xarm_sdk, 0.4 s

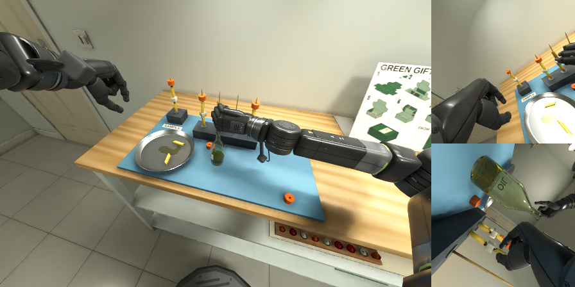R 587 -93 140, 99 13 -6, -13 99 -2, 2, tips 14 34 124, 16 60 126, 6 44 73, -10 40 64, -22 39 58. L 521 172 225, 34 -6 -94, -90 27 -34, 10, tips 15 -29 125, 15 -64 126, 6 -44 74, -10 -40 66, -22 -39 59. Base. Head -8 35. Camera 162 -12 409, 71 -11 -70, -14 -99 2
right.set_servo_cartesian([586.8, -93.3, 139.7, -163.7, 86.4, -156.4])
right.set_gripper_position(21)
right.move_thumb(14.4, 34.5, 124.4)
right.move_index(15.7, 59.8, 125.8)
right.move_middle(6.1, 44.0, 72.6)
right.move_ring(-10.2, 40.4, 64.1)
right.move_little(-21.7, 39.3, 57.9)
left.set_servo_cartesian([521.0, 172.3, 224.8, -160.1, 2.2, -105.8])
left.set_gripper_position(88)
left.move_thumb(14.5, -29.0, 124.5)
left.move_index(15.1, -64.1, 125.8)
left.move_middle(5.9, -43.9, 74.2)
left.move_ring(-9.5, -40.0, 65.9)
left.move_little(-21.5, -39.0, 59.3)
base.move(0.0, 0.0, 0.0)
head.move(-7.9, 35.0)

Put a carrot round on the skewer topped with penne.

right.set_servo_cartesian([559.4, -99.9, 175.0, -182.8, 81.1, -176.8])
right.set_gripper_position(174)
right.move_thumb(14.4, 22.5, 124.4)
right.move_index(14.5, 70.7, 125.9)
right.move_middle(6.1, 44.0, 73.6)
right.move_ring(-10.2, 40.4, 65.1)
right.move_little(-21.7, 39.3, 58.9)
left.set_servo_cartesian([520.5, 171.8, 225.1, -160.1, 2.2, -105.8])
left.set_gripper_position(91)
left.move_thumb(14.6, -28.7, 124.5)
left.move_index(14.9, -64.5, 125.8)
left.move_middle(5.7, -43.8, 74.2)
left.move_ring(-9.5, -40.1, 65.3)
left.move_little(-21.4, -39.0, 59.3)
